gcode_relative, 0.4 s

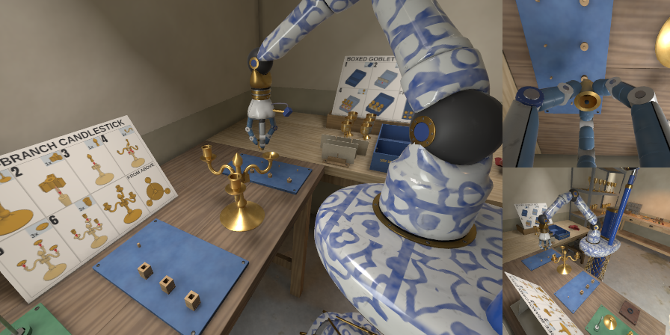R 533 -123 946, 1 -1 -100, 33 95 -1, 18, tips 0 -15 145, 15 8 145, -17 10 146. Base. Camera 65 452 1274, 58 -64 -50, -76 -65 -5

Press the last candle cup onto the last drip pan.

G91 G1 X-49.6 Y55.9 Z50.2 A0.0 B0.0 C0.0 S3.7
